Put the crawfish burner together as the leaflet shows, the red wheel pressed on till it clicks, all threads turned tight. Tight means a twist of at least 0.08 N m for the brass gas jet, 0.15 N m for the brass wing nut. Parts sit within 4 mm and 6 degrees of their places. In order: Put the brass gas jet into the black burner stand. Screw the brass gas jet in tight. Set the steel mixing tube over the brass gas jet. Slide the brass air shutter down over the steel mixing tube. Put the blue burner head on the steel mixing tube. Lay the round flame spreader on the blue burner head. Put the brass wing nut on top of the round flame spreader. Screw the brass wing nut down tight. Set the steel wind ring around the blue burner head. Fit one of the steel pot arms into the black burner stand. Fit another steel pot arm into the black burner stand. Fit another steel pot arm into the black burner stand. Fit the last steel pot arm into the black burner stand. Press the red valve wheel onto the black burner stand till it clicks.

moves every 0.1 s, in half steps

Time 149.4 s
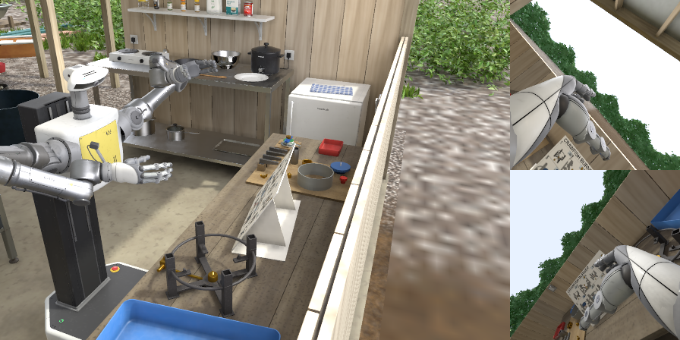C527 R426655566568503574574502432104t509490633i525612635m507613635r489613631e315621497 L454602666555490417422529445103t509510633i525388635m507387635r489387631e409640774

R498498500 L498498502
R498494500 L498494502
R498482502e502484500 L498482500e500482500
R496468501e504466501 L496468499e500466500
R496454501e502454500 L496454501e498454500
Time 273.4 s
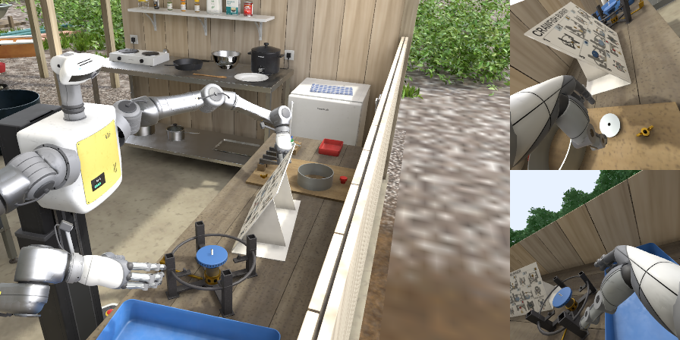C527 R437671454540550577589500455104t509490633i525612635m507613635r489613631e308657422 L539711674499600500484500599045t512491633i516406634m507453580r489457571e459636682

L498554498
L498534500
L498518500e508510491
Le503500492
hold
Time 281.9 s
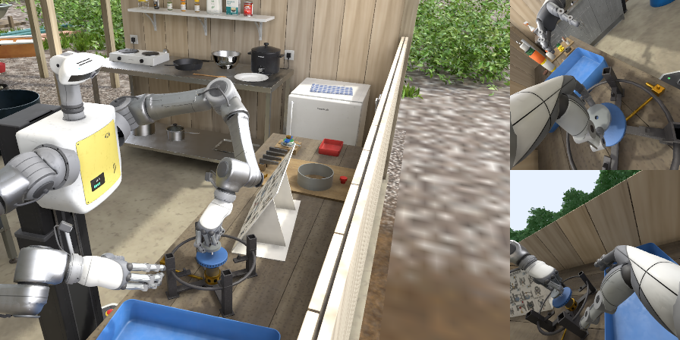C527 R437671454540550577589500455104t509490633i525612635m507613635r489613631e308656422 L475694506504599512553487584030t514481626i517419627m507451568r489454560e479607597

L499498506t501488497
hold
hold
hold
L501500504503500505500
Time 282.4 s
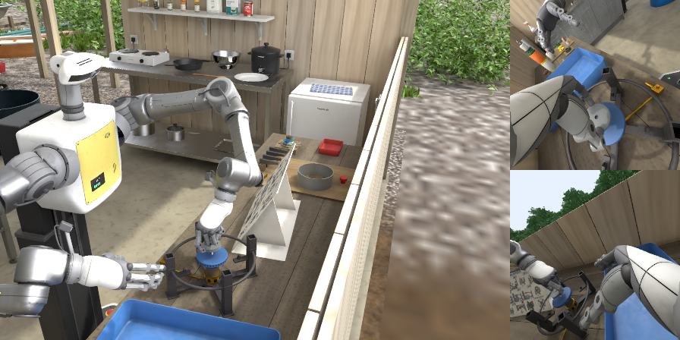C527 R437671454540550577589500455104t509490633i525612635m507613635r489613631e308656422 L475694506504599513553487584030t514481626i517418627m507451568r489454560e479607598

L503504505507500509500t501489497i501510497
L501506504507500509500t501489497
L499508504505500505500t501489497
L497510504t501488497
L497512504t501488498
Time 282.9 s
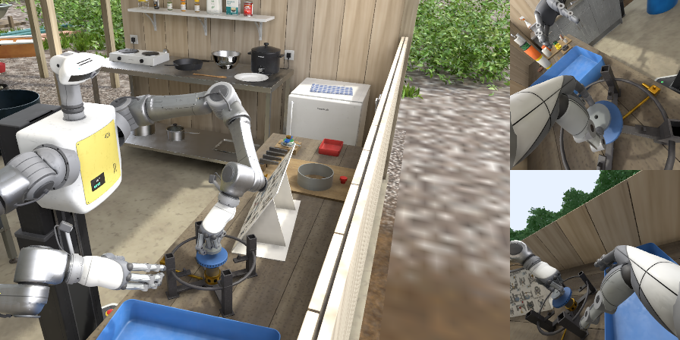C527 R437671454540550577589500455104t509490633i525612635m507613635r489613631e308656422 L475697507498598517553486584030t514481625i517418627m507451568r489454560e480611596

L497514504500500500500t501489498
L500518502t501489498
L500518502t501489498
L497516504t501488497i501510497
L497508504t501488497
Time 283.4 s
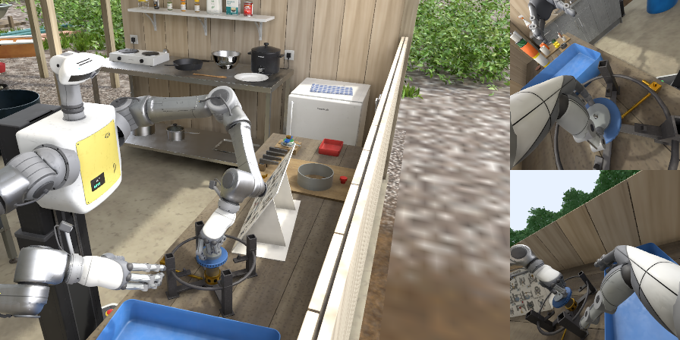C527 R437671454540550577589500455104t509490633i525612635m507613635r489613631e308656422 L475702507498598517553486584030t514481625i517418626m507451568r489454560e480614595

Lt501488497
Lt501488498
Lt501488498
Lt501491498i501508498
Lt500497500i500503500
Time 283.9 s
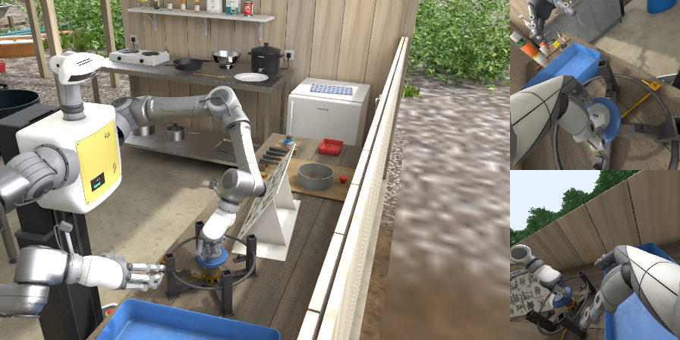C527 R437671454540550577589500455104t509490633i525612635m507613635r489613631e308656422 L475702507498598517553486584030t514481625i517418626m507451568r489454560e480614595

L500494502t500500501i500500501
L500490502t500501501i500499501
L497486504t500501501i500499501
L497478504t499502502i500499502
L497468504t499503503i500497504m500500501r500500501
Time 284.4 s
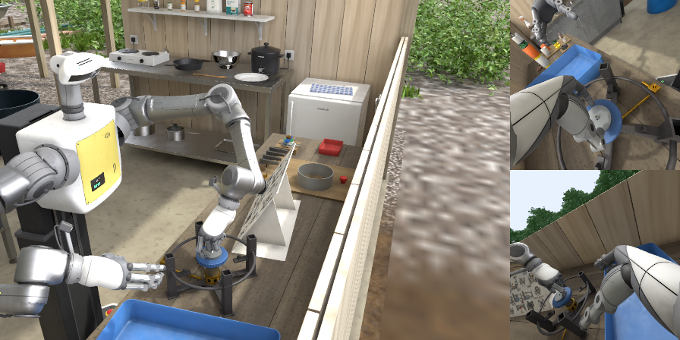C527 R437671454540550577589500455104t509490633i525612635m507613635r489613631e308656422 L475698507498598517553486584033t514483627i517416628m507451568r489454560e480612595

L498460502t498508506i500493507m500501506r500502505
L498458502t498510506i500489506r500503507
L500472502t498509504i500490504m500500506r500503507
Lm500500506r500501506
Lt500503500m500500506
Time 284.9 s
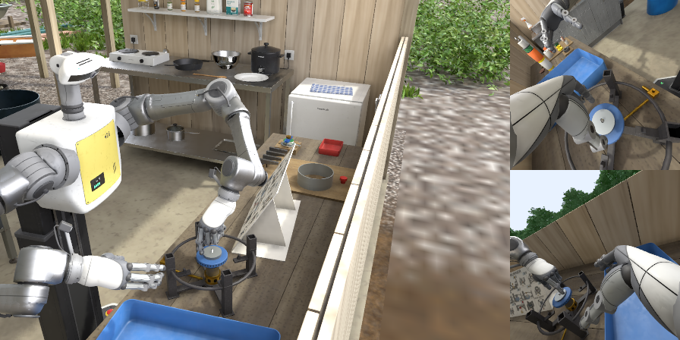C527 R437671454540550577589500455104t509490633i525612635m507613635r489613631e308656422 L475692507498598517553486584050t511494634i516402635m507452577r489457569e479608596

Lm500501504r500499503
L497498504
Lt500502500i501498500m500501505
Lt499506501i504493501m499496524
Lt498511500i506490500m498474545
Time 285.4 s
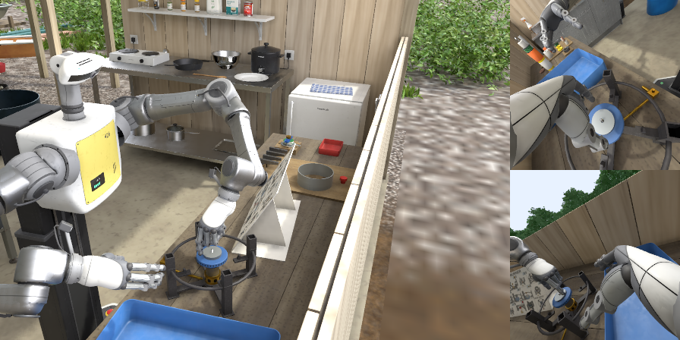C527 R437671454540550577589500455104t509490633i525612635m507613635r489613631e308656422 L475692507498598517553486584054t511497634i518399636m506454587r489456571e479608596

Lt498512499i507489499m500449547
Lt499509499i506492499m501440531
Li503495499m502461510
Lm501479501
hold
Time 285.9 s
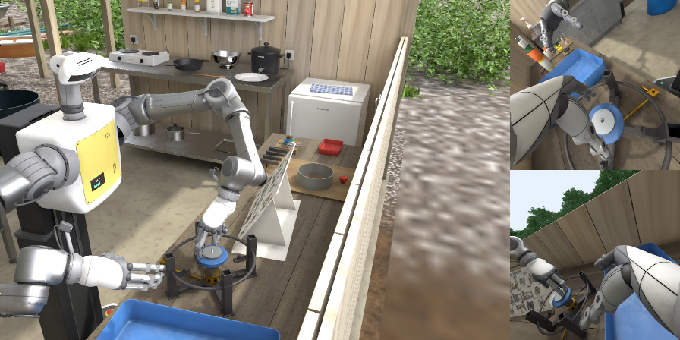C527 R437671454540550577589500455104t509490633i525612635m507613635r489613631e308656422 L475692507498598517553486584103t509510633i525387635m507389635r489456571e479608596

hold
L500480524500498500500t501495501i500506501m500507500
L502464549498494500500t501491501i500509501m500511500
L505468580498492500500t502489500i500511500m500513500
R501496508 L507486605498488500500t502489500i500511500m500511500
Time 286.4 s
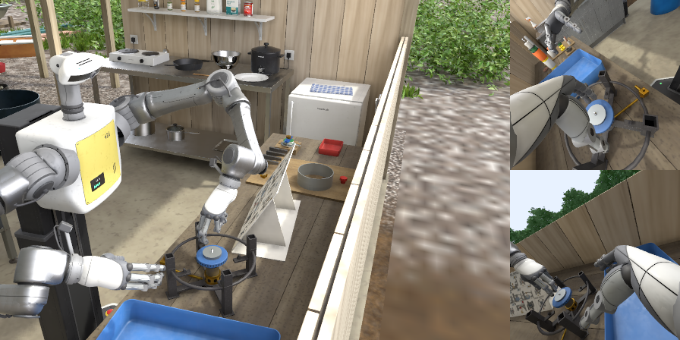C527 R437671454540550577589500455104t509490633i525612635m507613635r489613631e308656422 L476687518498599516549487586084t510500634i525398635m507399635r489456571e479603606

R514500525500496500500 L509500617498488500500t502490500i500511500m500510500
R531506546502492498500 L509508617496488501500t502490500i500511500m500511500
R548518565504488499500 L511512615498486502500t502490500i500511500m500511500
R556530578504486499500 L511514615498486500500t502490500i500510500m500511500
R557536583504484499500 L511514615498488500500t502489500i500511500m500511500
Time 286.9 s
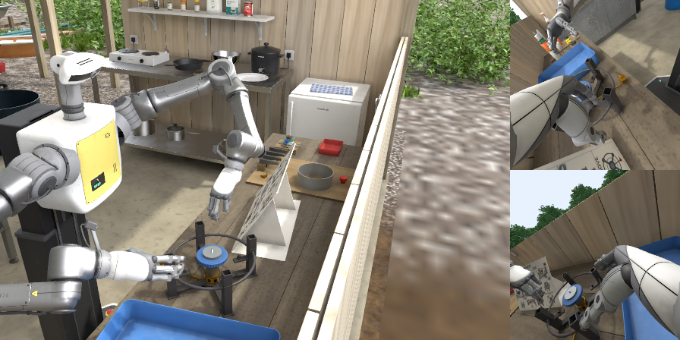C527 R448676469532547582593500464104t509490633i525612635m507613635r489613631e322657416 L480689549497599512538490592052t513484634i525415636m507416635r489456571e477600637

R557536585505484497500 L513514616498488500500t502490500i500511500m500511500e469504600
R559536585505486497500 L513512616498488500500t502491500i500511500m500510500
R559538583504486499500e609544492 L515512614498488500500t501491500i500505500m500505500
R557540581504486499500e607552502 L517512614498486500500t500501500m500501500
R556540578504486499500e599562513 L521514615500486500500t500493499i500506499m500505499r500500499
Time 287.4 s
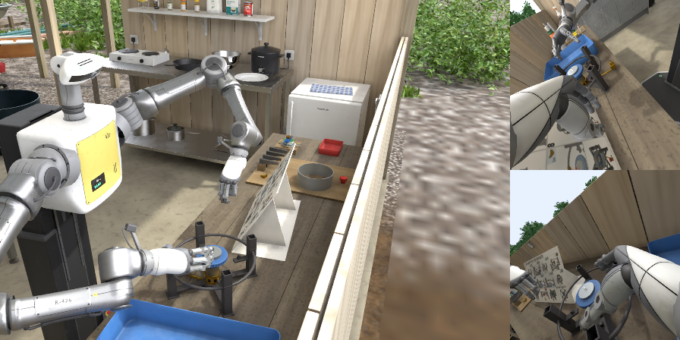C527 R463687490521542588597500477104t509490633i525612635m507613635r489613631e348669412 L485693579497600509526492596031t515474634i525426636m507426635r489456571e466603665

R551540571504488499500e589564523 L521512613500488500500t500501500i500502500m500501500r500501500
R546540567502488500500e580564530 L521512613498488500500t501497500m500501500
R539542557502490500500e567562534 L522512611498486500500t500491498i500504499m500504499r500500499
R532544548502492498500e553556535 L526514612498486500500t500500501i500499500m500500501r500499500
R521544530e529546531 L528514610498486498500t500499500i500501500m500501500
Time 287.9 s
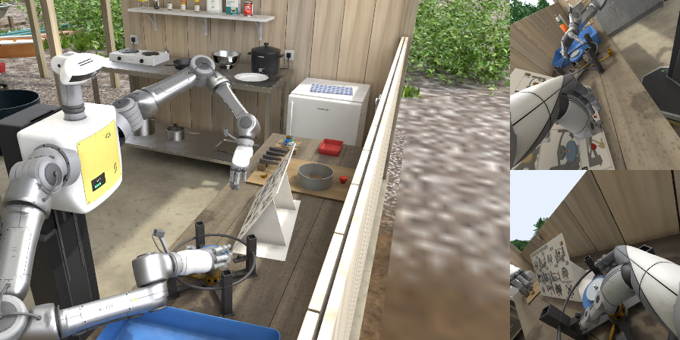C527 R473697505512539591599500487104t509490633i525612635m507613635r489613631e367686420 L491697606496600506516494599019t516467633i525431635m507431635r489457570e451607685

R510538514500498500500 L528512608498486498500t499503501i500497501m500497501r500500501
R499528504 L528512608498486498500
R498516500 L531512607498488498500i500499500
L533512607500488498500
L537512608500486498500
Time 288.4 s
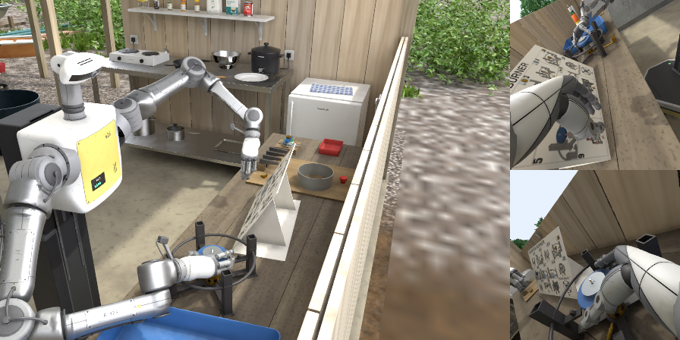C527 R475703507511539591599500488104t509490633i525612635m507613635r489613631e368692424 L501701637497600503502497600025t515470634i525429635m507428635r489456571e439612695

L537512606498486498500
L537512604498486498500e497514506
L539514604500486498500e506512499
L541514602501486496500
L540518598501488496500
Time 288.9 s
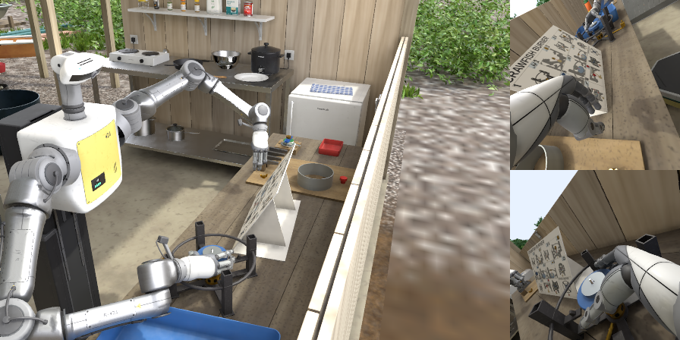C527 R475703507511539591599500487104t509490633i525612635m507613635r489613631e368691424 L513705665498600501489499599025t515470634i525429635m507428635r489457571e438616697

L537524593500488498500
L533536583500488498500
L529546570500490498500
L519550546500494498500
L510546522
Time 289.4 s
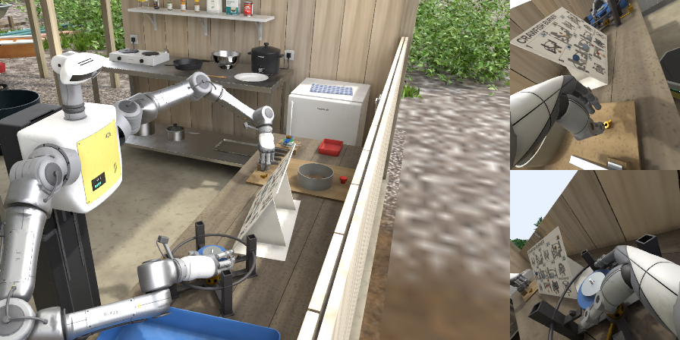C527 R475703507511539591599500487104t509490633i525612635m507613635r489613631e368691424 L520716684499600499481501598025t515470634i525429635m507428635r489457571e444626695

L503532507
L500518500
hold
hold
hold
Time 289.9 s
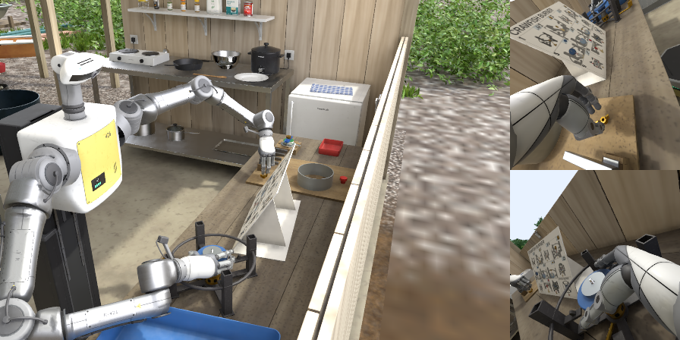C527 R475703507511539591599500488104t509490633i525612635m507613635r489613631e368691424 L521720684500600500481500598025t515470634i525429635m507428635r489457571e446630694

hold
hold
L497496493
hold
L497496495
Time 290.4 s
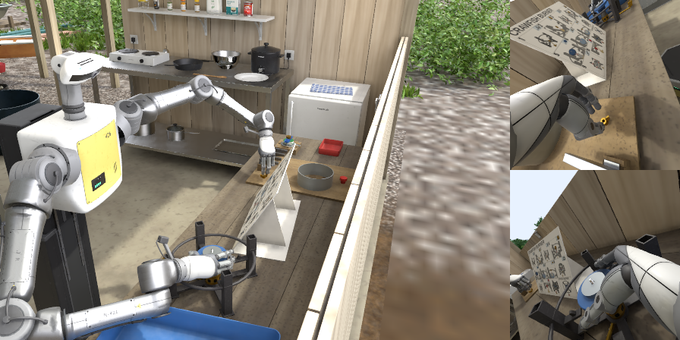C527 R475703507511539591599500488104t509490633i525612635m507613635r489613631e368691424 L521719684500600500481500598025t515470634i525429635m507428635r489457571e446630694

hold
hold
Rt500502501m500497500
Rt501508501m500485501
Rt503518503m500485501
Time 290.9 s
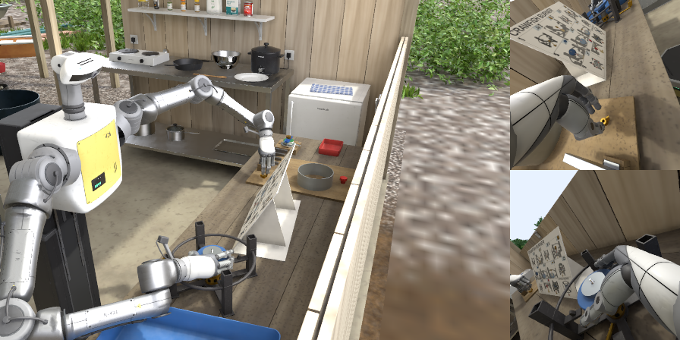C527 R475703507511539591599500487098t510495634i525612635m507607636r489613631e368691424 L521719684500600500481500598025t515470634i525429635m507428635r489457571e446630694

Rt503521502m500485500
Rt504522500m501485499
Rt505527499m501485500
Rt506533498
Rt506536497
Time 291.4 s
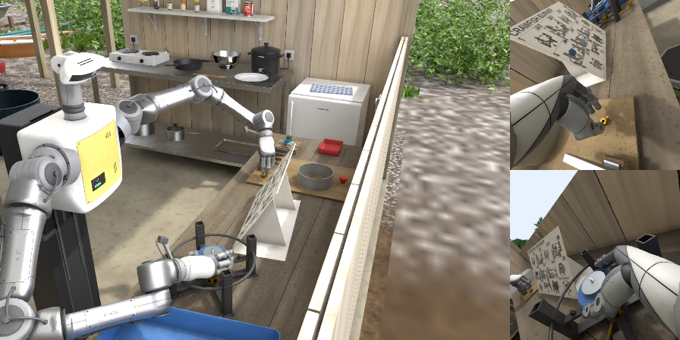C527 R475703507511539591599500488089t511506635i525612635m508610636r489613631e368691424 L521719684500600500481500598025t515470634i525429635m507428635r489457571e446630694

Rt506536496
Rt506536495
Rm500479500
hold
hold
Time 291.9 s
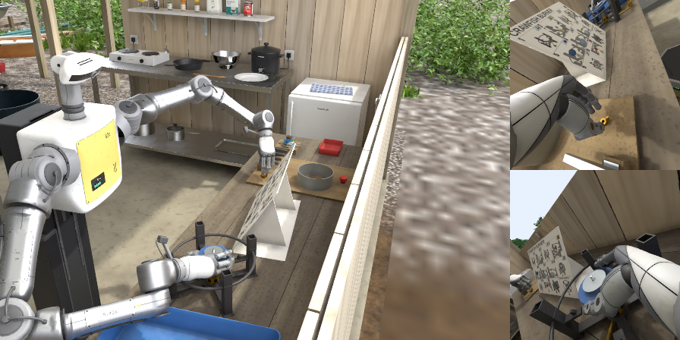C527 R475703507511539591599501488087t512510635i525612635m507613635r489613631e368691423 L521719684500600500481500598025t515470634i525429635m507428635r489457571e446630694

hold
Le491518507
Le486528512
Le483534515
Le481538515
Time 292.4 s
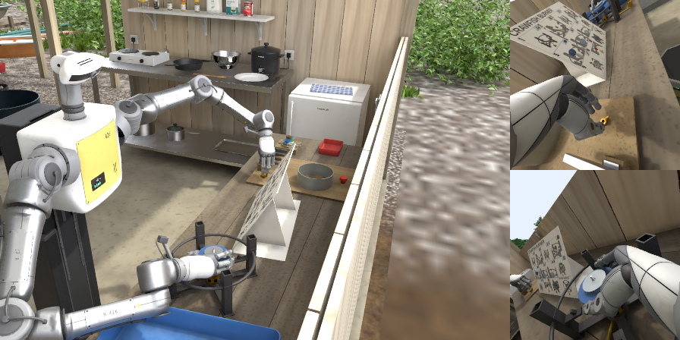C527 R475703507511539591599501488087t512510635i525612635m507613635r489613631e368691423 L521719684500600500481500598025t515470634i525429635m507428635r489457571e446630694

Le481538517
Le481542517
Le465580529
Le472560520
Le484544511
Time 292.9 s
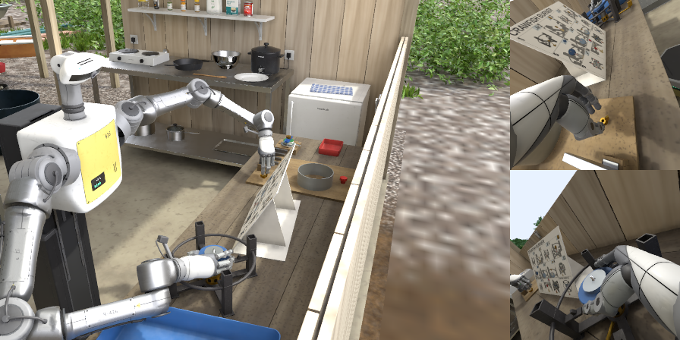C527 R475703507511539591599501488087t512510635i525612635m507613635r489613631e368691423 L521720684500600500481500598025t515470634i525429635m507428635r489457571e443635696

Le484542509
Le484544511
Le484544511
Le484544511
Le484544511
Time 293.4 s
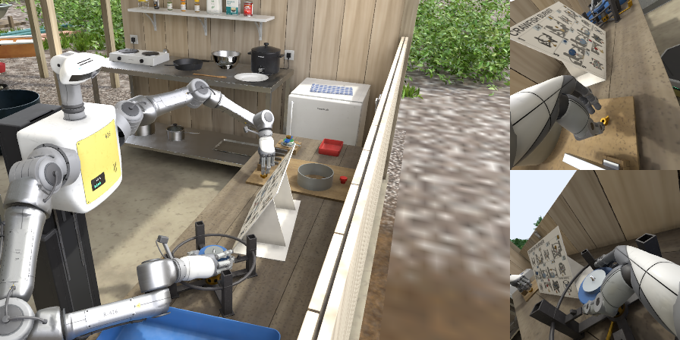C527 R475703507511539591599501488087t512510635i525612635m507613635r489613631e368691423 L521719684500600500481500598025t515470634i525429635m507428635r489457571e443635696

Le484544511
Le484544511
Le484544511
Le484544511
Le484544511
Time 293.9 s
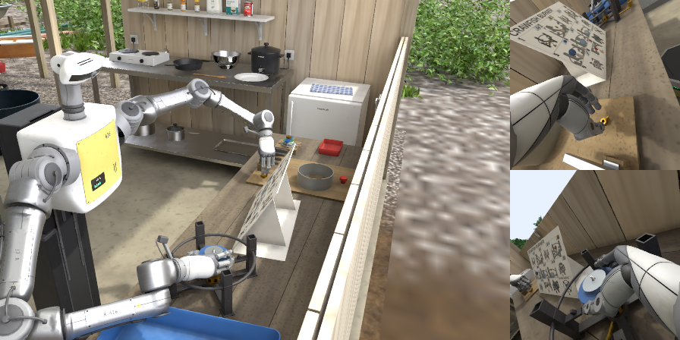C527 R475703507511539591599501488087t512510635i525612635m507613635r489613631e368691423 L521719684500600500481500598025t515470634i525429635m507428635r489457571e443635696

hold
hold
L498500498m500501500
R498498498 L498512500t500499500
R494498499 L500524500500498498500t501492498i500504499m500504498r500500499
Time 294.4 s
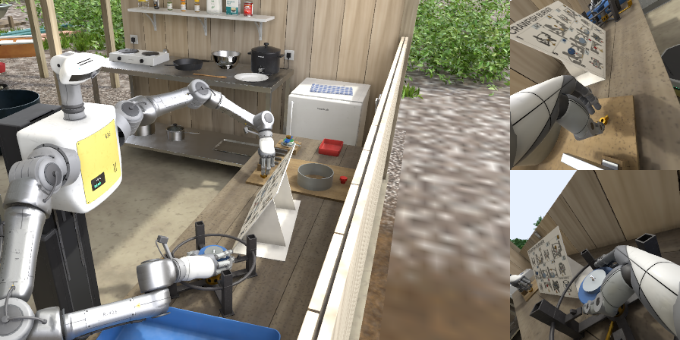C527 R474703507511539591599501487086t512511635i525612635m507614635r489613631e368691423 L521721684500600500481500598024t515470634i525429635m507429635r489457571e444636696

R494498499 L500528500t500499500i500501500m500502500r499500500
R492498499 L498522500t500496499i500502499m500502499r500500499
R494498499 L498512500t501488497i499506498m500506498r500500498
L496506499t499502500i500499500m500499500r501500500
L496502499t500495499i500502500m500503500r500500499
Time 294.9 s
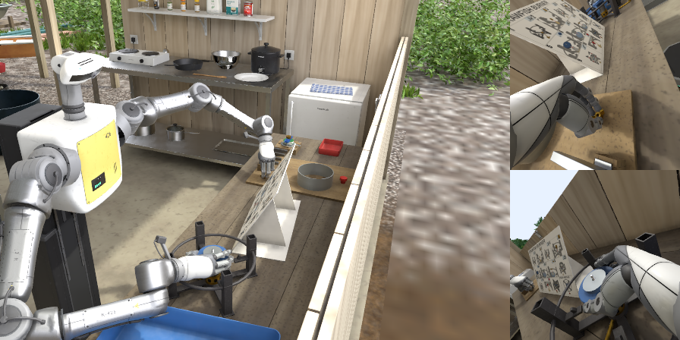C527 R473703507511539591599500488086t512512635i525612635m507615635r489613631e367691423 L521726684500600500480500598013t517462632i525433634m507433634r489457570e444639696

Lt498508503i501497502m500497502r500500502
L498498498t499501501i500499501m500500501r500500501
Lt499505502m500498501
Lt500499500i500502500m500501500
L498498498t501496500i500505500m500505500
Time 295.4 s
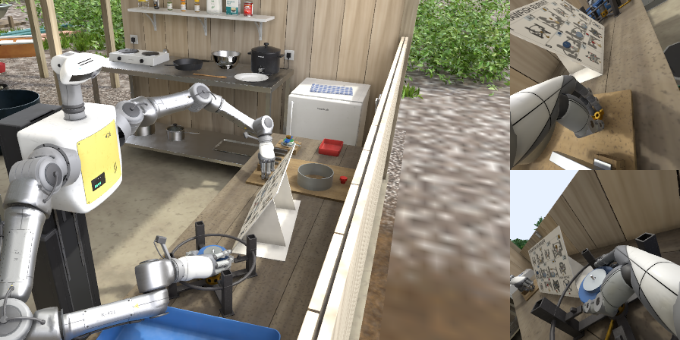C527 R474703507511539591599500487086t512512635i525612635m507615635r489613631e367691423 L521726684500600500480500598017t516466634i525432636m507433635r489457571e444639696

Lt501494500i500505500
L498500500i500506500m500505500
Lt501496500i500506500m500505500
Lt500501500i500501500m500505500
Lt500495498i500502499m500501499
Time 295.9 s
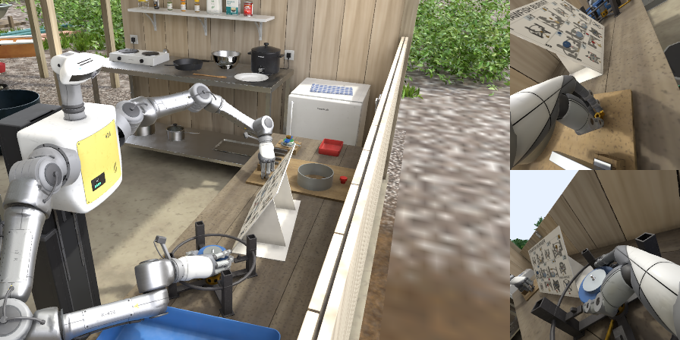C527 R473703507511539591599500487086t512512635i525612635m507615635r489613631e367691423 L521727684500600500480500598009t516463635i526437636m507439636r490457571e444639696

Lt501490497i499503498m500502498r500500498
Lt501487496i499505498m500502498r500500497
Lt501491498i499504499r500500497
L497492495t501492498r500500497
L491472490500504500500i499505498r500500497
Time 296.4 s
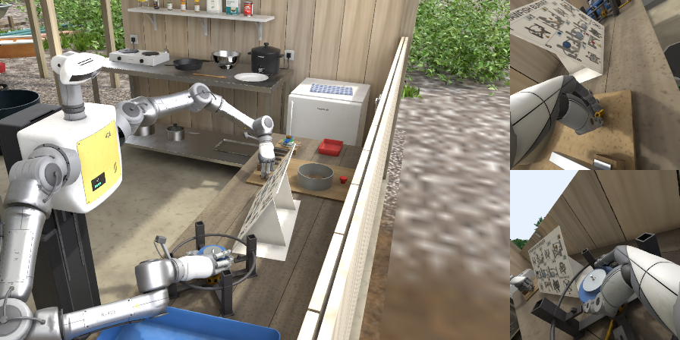C527 R474703507511539591599500487086t512512635i525612635m507615635r489613631e367691423 L521727684500600500480500598007t517461634i526437636m507438635r490456568e444639696

L485450479500510500500t501492497r500500497
L468442452500522500500t501491497r500500497
L452446425500534500500t501491497m500504498r500499497
L444458413500540502500t501490497i499506498r500499497
L440466409500542502500t501489497m500505498r500499497
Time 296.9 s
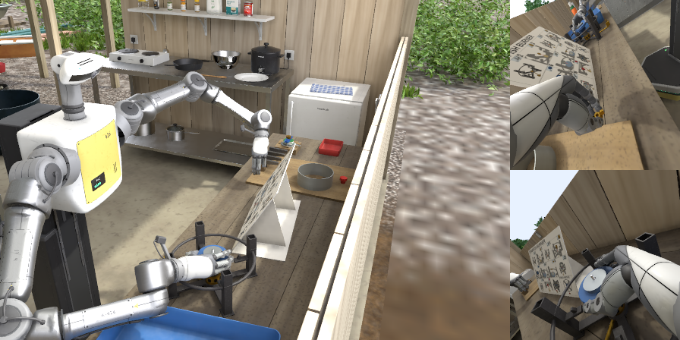C527 R473703507511539591599500488086t512512635i525612635m507615635r489613631e367691423 L511714668500600501507499600006t517461634i526437635m507438635r490456563e439628699

L441474405500544502500t501489497
L441476403498544502500t501489497r499499498
L444476401498544502500t501489497i498507498r499498499e514482488
L444476401498546502500
L448476400500546502500
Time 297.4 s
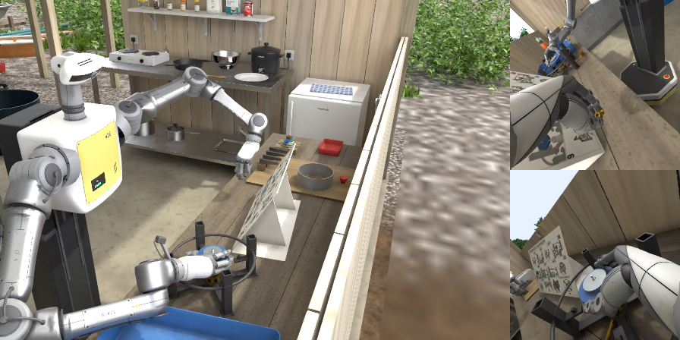C527 R473703507511539591599500488086t512512635i525612635m507615635r489613631e367691423 L496708643501600500546499589006t517460634i526437636m507438635r489453560e440622697

L452476399500544502500
L455476395498544502500
L457476395498546502500
L459476394500546502500
L463476394500544500500e567500440
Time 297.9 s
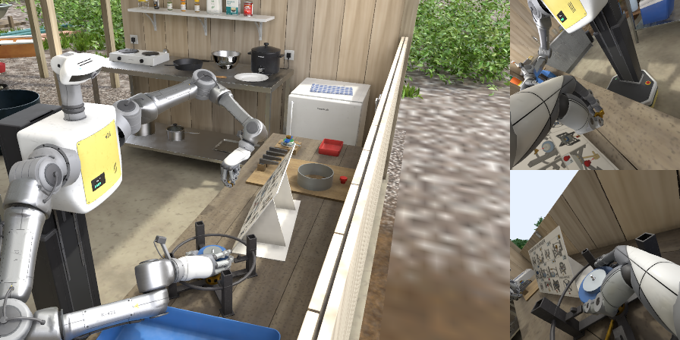C527 R473703507511539591599500488086t512512635i525612635m507615635r489613631e367691423 L486702618500600500575500566006t517461634i526437636m507438635r489453560e452623689

L467476393500544500500
L471476394500544502500
R498498500 L473478394500544502500
L476478392498544500500
L478476393498544500500
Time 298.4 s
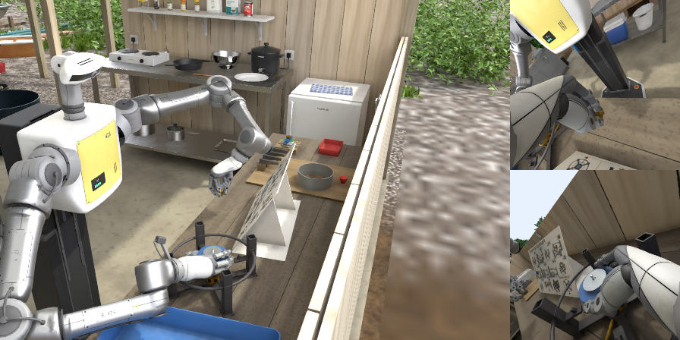C527 R473703507511539591599500488086t512512635i525612635m508615635r489613631e367691423 L477696587501600500597500526006t517461634i526437636m507438635r489453560e470623667

L482476391498542502500e560498382
L484478392500542502500
L488478392500542500500
L490476391498542498500
L492478391498542498500
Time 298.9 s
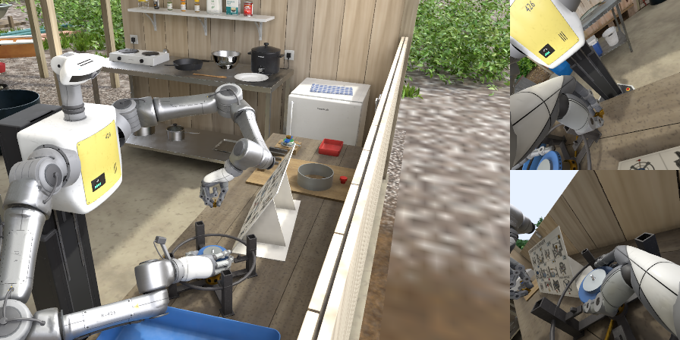C527 R473704507511539591599500488086t512512635i525612635m508615635r489613631e367691423 L474690558500600500599500487006t517461634i526437636m507438635r489453560e482622635

L496478392498542500500
L500478394500542500500
L502478395500542498500
L502480393498540498500
L504486395498540498500
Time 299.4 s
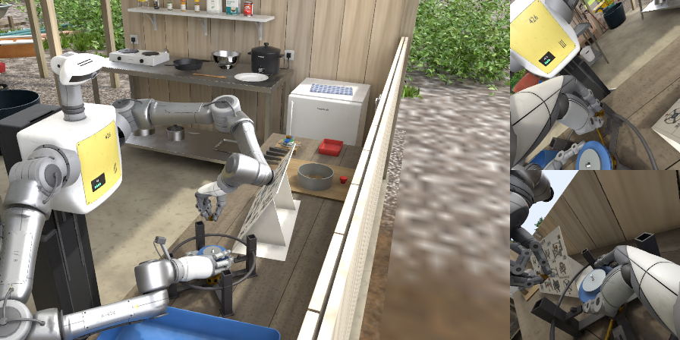C527 R473704507511539591599500488086t512512635i525612635m508615635r489613631e367691423 L474685528499600500587501451006t517461634i526437636m507438635r489453560e482622597

L505492399498538498500
L505506408498536498500e451500370
L505522420498532498500e445504379
L505532444498522498500
L503536470496512497500
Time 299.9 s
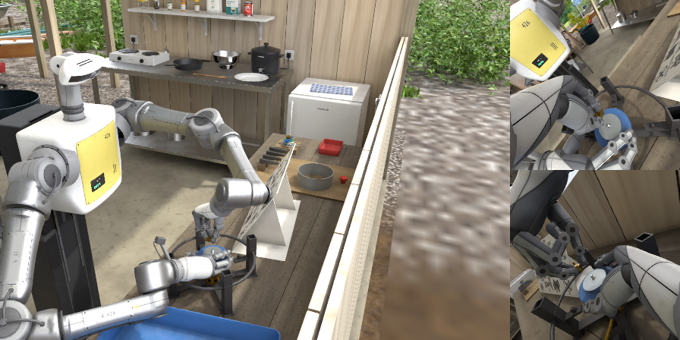C527 R473704507511539591599500488086t512512635i525612635m508615635r489613631e367691423 L475690507499600501570501429006t517461634i526437636m507438635r489453560e470624566

L503530492
L502518502498502498500
hold
hold
hold
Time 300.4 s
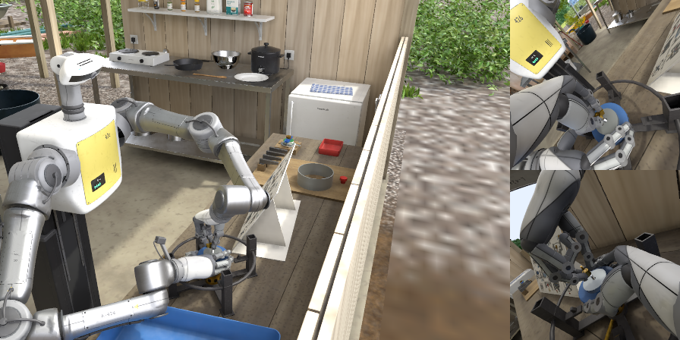C527 R473704507511539591599500488086t512512635i525612635m508615635r489613631e367691423 L475693506500600500569500428006t517461634i526437636m507438635r489453560e469627564

hold
hold
hold
L497498506
L499500508
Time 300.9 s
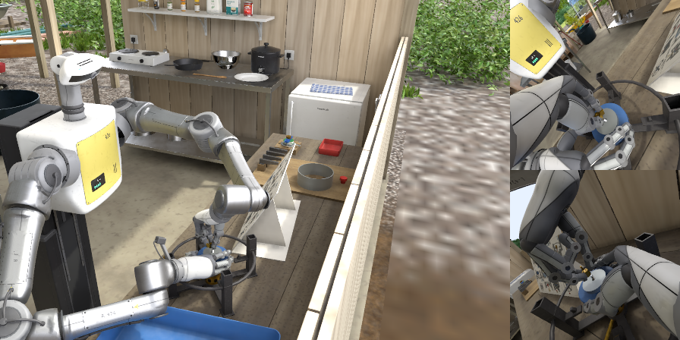C527 R473704507511539591599500488086t512512635i525612635m508615635r489613631e367691423 L475693506500600500569500428006t517461634i526437636m507438635r489453560e469627564

L499500508
hold
hold
hold
L502500500
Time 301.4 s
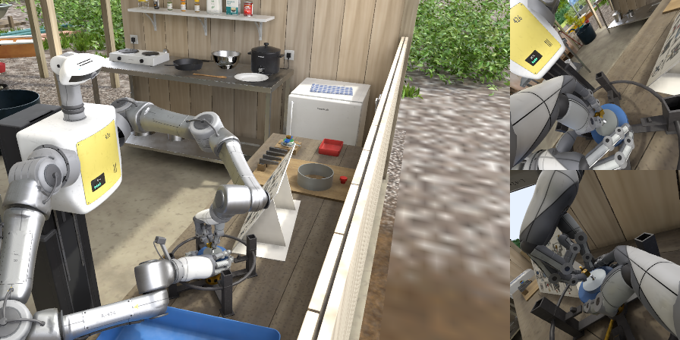C527 R473704507511539591599500488086t512512635i525612635m508615635r489613631e367691423 L476694507500600500569500428006t517461634i526437636m507438635r489453560e469627565

L504502499
L504504501
L502504502
L500508502500500498500
L498512502
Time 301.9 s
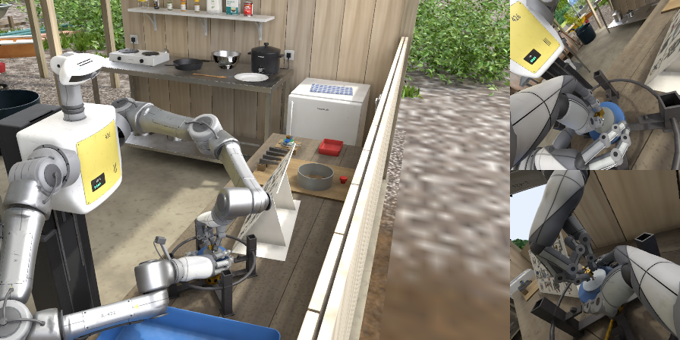C527 R473704507511539591599500488086t512512635i525612635m508615635r489613631e367691423 L477695506500600500569500428006t517461634i526437636m507438635r489453560e468628564

L497512504
L497508504
L499504504t501489496i499506498
hold
hold
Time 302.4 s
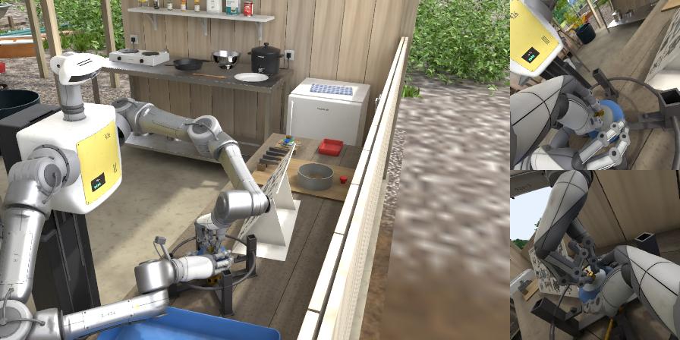C527 R473704507511539591599500488085t512512635i525612635m508615635r489613631e367691423 L477697506500600500569500428006t517461634i526438635m507439635r489453560e468629563

hold
L497500506500522500500
L497500506500546500500
L497500504500568500500
L497500504500582500500
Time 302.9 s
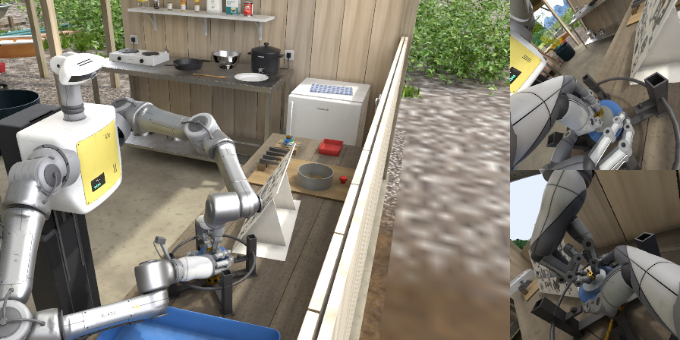C527 R473704507511539591599500488085t512512635i525612635m508616635r489613631e367691423 L476697506500600500538500408006t517461634i526438635m507440635r489453560e466626560

L497500504500590498500t501488496m500502499
L497500504500590498500
L497498504500590498500
L499498504500590500500
L499498504500590500500
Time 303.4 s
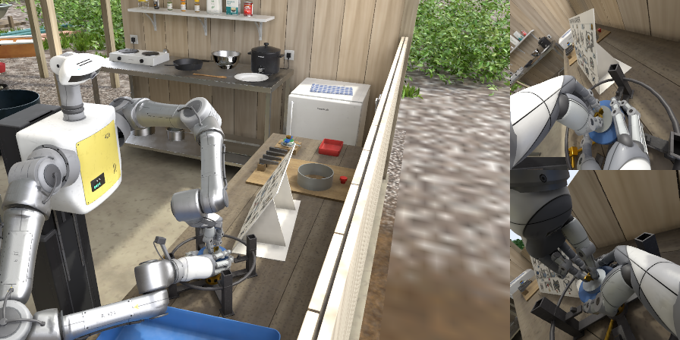C527 R473704507511539591599500488085t512512635i525612635m508616635r489613631e367691423 L476697506500600500457500410006t517461634i526438635m507439634r489453560e464613560

L497500506500586500500e501450520
L497500506500576500500
L497498504500562500500
L500498502500536500500
L500500502
